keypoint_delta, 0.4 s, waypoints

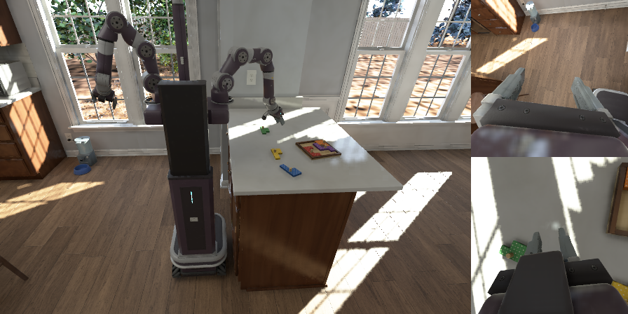R 324 661 1602, 47 81 35, 60 0 -80, 37. L -741 462 1362, -41 73 55, 91 40 14, 94. Base. Camera 769, 1 51 86, 100 -1 0

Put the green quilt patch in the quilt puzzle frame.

R393528585484503504493503511 L499500501501500499501501499 B500500500
